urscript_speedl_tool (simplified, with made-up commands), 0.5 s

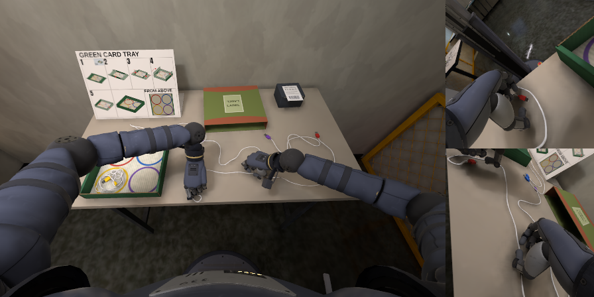R 119 665 352, -1 100 1, -76 -1 65, 3, tips 17 34 106, 18 60 108, 6 44 75, -10 40 66, -21 39 59. L -109 649 284, 1 100 2, 3 -2 100, 23, tips 16 -20 106, 17 -73 108, 6 -43 74, -10 -40 66, -21 -39 59. Base. Head 0 54. Camera 1461, 0 81 58, 100 0 0

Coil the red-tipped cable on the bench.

right: speedl(in_tool([0.000, 0.000, 0.000, 0.00, 0.00, 0.00]), a=5)
right: rq_move(244)
right: set_thumb([0.000, 0.000, 0.000])
right: set_index([0.000, 0.000, 0.000])
right: set_middle([0.000, 0.000, 0.000])
right: set_ring([0.000, 0.000, 0.000])
right: set_little([0.000, 0.000, 0.000])
left: speedl(in_tool([-0.024, -0.055, -0.003, 0.04, 0.00, 0.99]), a=5)
left: rq_move(201)
left: set_thumb([-0.001, -0.004, 0.000])
left: set_index([0.000, 0.001, -0.001])
left: set_middle([0.002, 0.000, 0.001])
left: set_ring([0.000, 0.000, 0.002])
left: set_little([0.000, 0.001, 0.001])
set_base([0.000, 0.000, 0.000])
set_head([0.00, 0.00])
